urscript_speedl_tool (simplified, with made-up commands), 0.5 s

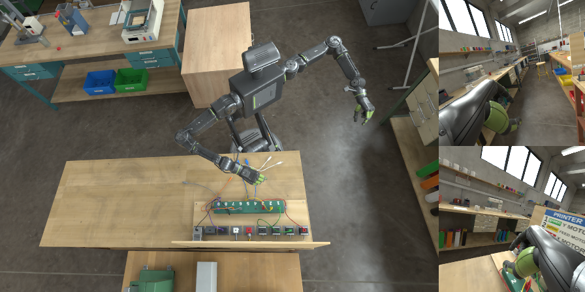R 56 1257 414, 63 77 0, 60 -49 -63, 13, tips 15 27 125, 15 66 125, 6 44 74, -10 41 66, -21 39 59. L 631 1262 722, -18 78 -59, -45 47 76, 20, tips 15 -22 124, 15 -71 126, 7 -43 74, -10 -40 66, -21 -39 60. Base. Camera 1492, -13 89 44, 99 15 0

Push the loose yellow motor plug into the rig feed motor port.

right: speedl(in_tool([-0.055, -0.021, -0.037, -0.07, -0.09, 0.15]), a=5)
right: rq_move(221)
right: set_thumb([0.000, 0.000, 0.000])
right: set_index([0.000, 0.000, 0.000])
right: set_middle([0.000, 0.000, 0.000])
right: set_ring([0.000, 0.000, 0.000])
right: set_little([0.000, 0.000, 0.000])
left: speedl(in_tool([0.000, 0.000, 0.000, 0.00, 0.00, 0.00]), a=5)
left: rq_move(201)
left: set_thumb([0.000, 0.000, 0.000])
left: set_index([0.000, 0.000, 0.000])
left: set_middle([0.000, 0.000, 0.000])
left: set_ring([0.000, 0.000, 0.000])
left: set_little([0.000, 0.000, 0.000])
set_base([0.000, 0.000, 0.000])
